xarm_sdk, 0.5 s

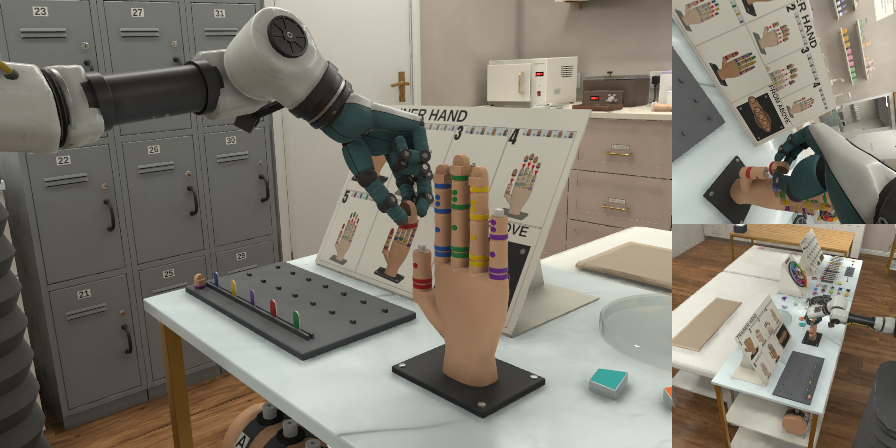R 468 -526 175, 11 -44 -89, 99 12 6, 11, tips 15 34 124, 24 61 125, 6 60 125, -10 43 56, -22 42 51. Base. Camera -3 -1021 331, 58 78 -24, 79 -61 -5
arm.set_servo_cartesian([467.6, -526.2, 175.0, 175.9, 26.8, 95.4])
arm.set_gripper_position(100)
arm.move_thumb(14.8, 34.1, 123.8)
arm.move_index(24.1, 60.7, 125.2)
arm.move_middle(6.4, 59.9, 125.1)
arm.move_ring(-10.0, 42.9, 56.0)
arm.move_little(-22.0, 41.8, 50.6)
base.move(0.0, 0.0, 0.0)

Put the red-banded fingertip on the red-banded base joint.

arm.set_servo_cartesian([470.4, -543.3, 178.5, 176.0, 26.7, 96.2])
arm.set_gripper_position(0)
arm.move_thumb(16.2, 46.8, 119.7)
arm.move_index(22.8, 54.1, 123.2)
arm.move_middle(5.9, 53.1, 121.9)
arm.move_ring(-10.1, 43.1, 55.9)
arm.move_little(-21.6, 41.8, 50.5)
